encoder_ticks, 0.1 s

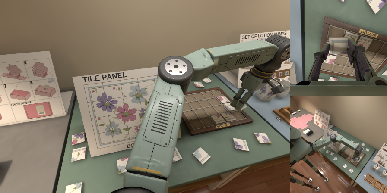R joints 24 106 90 68 75 96 72, 549 -529 89, -1 1 -100, -27 96 1, 47. Torso joints 597. Base. Camera 237 -19 512, 72 -17 -68, -23 -97 0
2318,3250,3077,2818,2901,3138,2869,47,597,0,0,2048

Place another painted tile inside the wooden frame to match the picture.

2336,3221,3083,2822,2925,3119,3001,44,597,0,0,2048
